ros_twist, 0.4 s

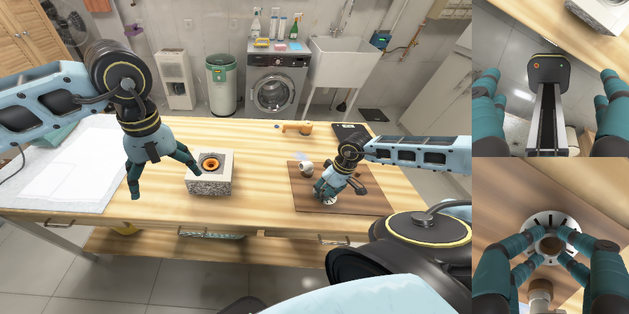R 295 -489 37, 0 0 -100, 0 100 0, 12, tips 19 -14 130, 19 15 131, -19 16 131, -19 -15 131. L 412 -14 276, 0 0 -100, 0 -100 0, 112, tips 19 66 131, 19 -66 131, -19 -66 131, -19 66 131. Base. Camera 125 -39 592, 62 -31 -72, -46 -89 0

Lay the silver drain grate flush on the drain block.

right_twist: {linear: {x: 0.043, y: 0.052, z: 0.166}, angular: {x: 0.00, y: 0.00, z: 0.00}}
right_gripper: {position: 0.000}
right_thumb: {thumb_x: -0.001, thumb_y: 0.007, thumb_z: -0.005}
right_index: {index_x: 0.000, index_y: -0.011, index_z: -0.009}
right_middle: {middle_x: 0.000, middle_y: -0.011, middle_z: -0.007}
right_ring: {ring_x: 0.000, ring_y: 0.011, ring_z: -0.007}
left_twist: {linear: {x: 0.000, y: 0.000, z: 0.000}, angular: {x: 0.00, y: 0.00, z: 0.00}}
left_gripper: {position: 0.112}
left_thumb: {thumb_x: 0.000, thumb_y: 0.000, thumb_z: 0.000}
left_index: {index_x: 0.000, index_y: 0.000, index_z: 0.000}
left_middle: {middle_x: 0.000, middle_y: 0.000, middle_z: 0.000}
left_ring: {ring_x: 0.000, ring_y: 0.000, ring_z: 0.000}
cmd_vel: {linear: {x: 0.000, y: 0.000}, angular: {z: 0.000}}
